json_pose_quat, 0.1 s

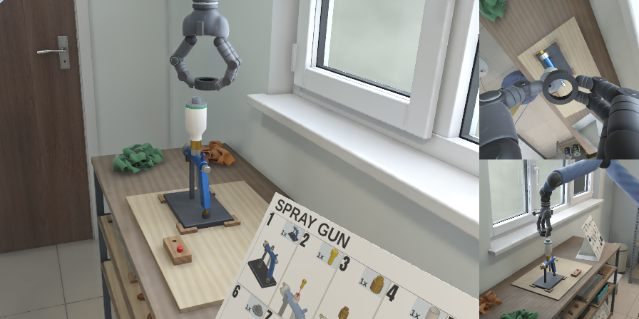R 784 -34 348, 2 0 -100, 68 -74 1, 51, tips 0 -37 165, 15 37 166, -15 36 166. Camera 152 -1059 603, 55 76 -35, 82 -58 3
{"arm": {"position": [0.784, -0.034, 0.348], "rotation": [0.002, 0.932, 0.363, 0.011], "gripper": 0.051, "thumb": [0.000, -0.037, 0.165], "index": [0.015, 0.037, 0.166], "middle": [-0.015, 0.036, 0.166]}}

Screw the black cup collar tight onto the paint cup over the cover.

{"arm": {"position": [0.763, -0.029, 0.343], "rotation": [0.001, 0.932, 0.363, 0.007], "gripper": 0.036, "thumb": [0.000, -0.026, 0.162], "index": [0.015, 0.028, 0.164], "middle": [-0.015, 0.028, 0.164]}}
